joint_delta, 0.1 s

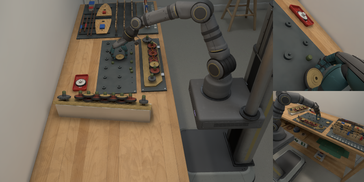R joints 53 26 31 93 8 32 -34, 543 -184 841, 0 0 -100, 100 2 0, 47, tips 13 8 105, 20 67 105, 5 68 105. Torso joints 384. Base. Camera 427 983 1673, 2 -73 -68, -100 0 -4

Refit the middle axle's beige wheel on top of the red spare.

R500495500497501507502484t500513499i500495500m500493499 B500500500
